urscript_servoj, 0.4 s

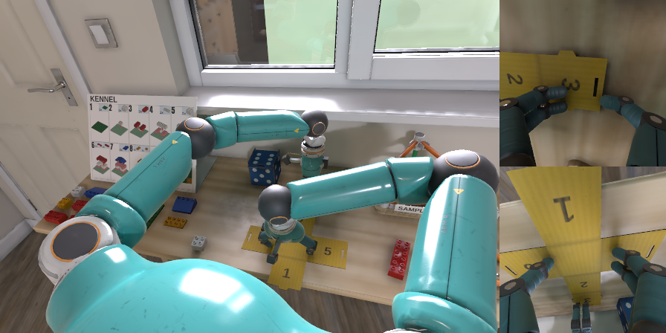R joints 123 39 -88 124 69 -82 23, 412 22 20, 33 5 -94, -5 100 4, 86, tips 0 -52 145, 12 51 147, -12 51 147. L joints 122 32 -90 59 -76 82 59, 612 24 13, -6 0 -100, 99 13 -6, 43, tips 0 32 131, 12 -28 130, -12 -28 130. Torso joints 329. Base. Camera -35 -165 659, 68 40 -61, 43 -90 -12
servoj([2.1397, 0.6743, -1.5302, 2.1708, 1.2116, -1.4392, 0.4092]) # right
rq_move(81) # right
set_thumb([0.000, -0.052, 0.145]) # right
set_index([0.012, 0.051, 0.147]) # right
set_middle([-0.012, 0.051, 0.147]) # right
servoj([2.1304, 0.5658, -1.5706, 1.0280, -1.3339, 1.4307, 1.0273]) # left
rq_move(168) # left
set_thumb([0.000, 0.032, 0.131]) # left
set_index([0.012, -0.028, 0.130]) # left
set_middle([-0.012, -0.028, 0.130]) # left
set_torso([0.329])
set_base([0.000, 0.000, 0.0000])

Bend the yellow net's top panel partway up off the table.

servoj([2.1330, 0.6722, -1.5376, 2.1665, 1.2090, -1.4366, 0.4071]) # right
rq_move(78) # right
set_thumb([0.000, -0.054, 0.145]) # right
servoj([2.1841, 0.6250, -1.5545, 1.1521, -1.3220, 1.4586, 1.1059]) # left
rq_move(197) # left
set_thumb([0.000, 0.027, 0.129]) # left
set_index([0.012, -0.028, 0.131]) # left
set_middle([-0.012, -0.028, 0.131]) # left
set_base([0.000, 0.000, 0.0001])
